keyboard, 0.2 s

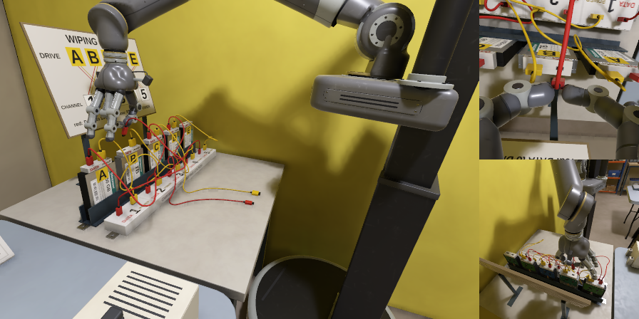R -335 212 698, 2 100 -3, -23 -3 -97, 7, tips 0 -17 159, 30 95 176, 0 13 160, -30 95 176. Base. Camera 454, 3 39 92, 100 -8 0

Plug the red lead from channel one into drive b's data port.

> a5 f18 s1 e2 l4 x7
